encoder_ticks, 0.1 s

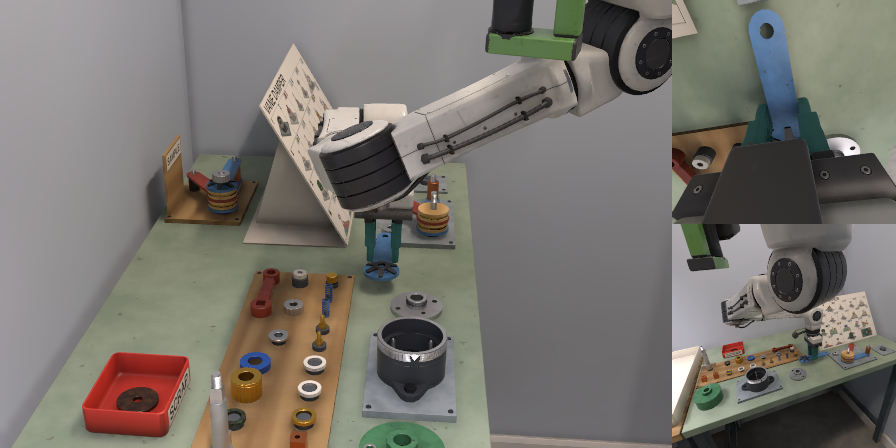R joints -46 72 108 112 -67 -81 3, 679 -89 900, 0 0 -100, -96 -28 0, 31. Torso joints 514. Base. Camera 261 1188 1603, 33 -84 -44, -93 -37 0
1528,2869,3272,3318,1290,1125,2085,31,514,0,0,2048

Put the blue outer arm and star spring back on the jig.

1535,2905,3223,3354,1241,1086,2066,0,514,0,0,2048
